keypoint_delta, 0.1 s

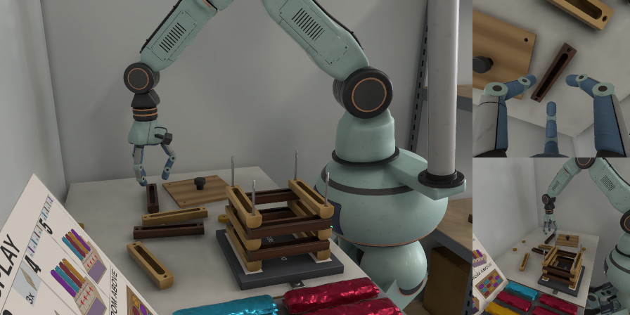R -222 370 998, 1 100 0, -97 1 -24, 56, tips 0 -36 147, 31 18 147, -31 18 147. Base. Camera 444, 0 31 95, 100 0 0

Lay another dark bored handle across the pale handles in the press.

R501509500494500497502499504t500499500i500501500m500500500
